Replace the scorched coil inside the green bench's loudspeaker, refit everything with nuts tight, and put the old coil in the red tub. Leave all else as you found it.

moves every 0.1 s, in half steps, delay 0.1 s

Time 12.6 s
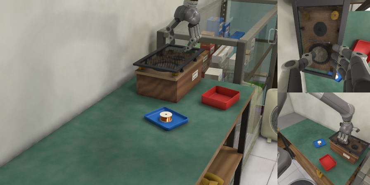C524 R544615641484598509585518450050t500463675i530536678m500535678r470535678e578502550

R467526518490500482500
R484522509494500489500
R496512502
R500502500498500501500
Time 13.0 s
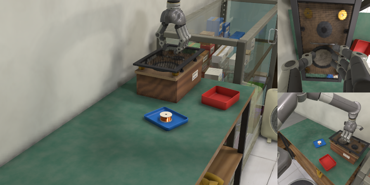C524 R537621645500600501586500449050t500463675i530536678m500535678r470535678e570517558

hold
R500500500500500500500
Rt500499500i500501500m500501500r500501500
Rt500485503i500515502m500515502r500515502
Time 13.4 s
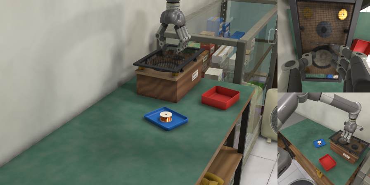C524 R537621645500600500586500449050t500463675i530536678m500535678r470535678e570517559

Rt500454501i500543500m500544500r500544500
Rt500432489i500559493m500559493r500559493
Rt500432478i500558486m500557486r500557486
Ri500544482m500544482r500544482
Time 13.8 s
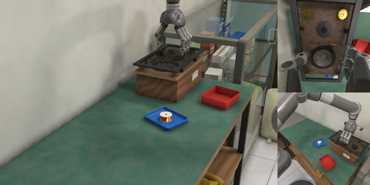C524 R537621645500600500586500449122t500427678i530572679m500572680r470572680e570518559

Rt500475484i500528485m500528485r500528485
Rt500492494m500515491r500515491
Rt500495496i500506496
hold
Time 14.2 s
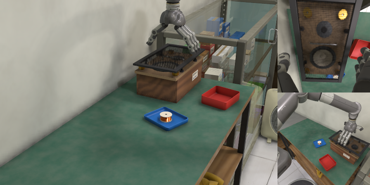C524 R537621645500600500586500449152t500385660i530617661m500617661r470617661e570518559

Rt500496497
hold
hold
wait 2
R498524501
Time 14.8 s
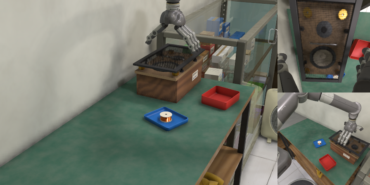C524 R537621645500600500586500449152t500380656i530618660m500618660r470618660e570518559

R499548503
R501552502
R501540502
R501532497
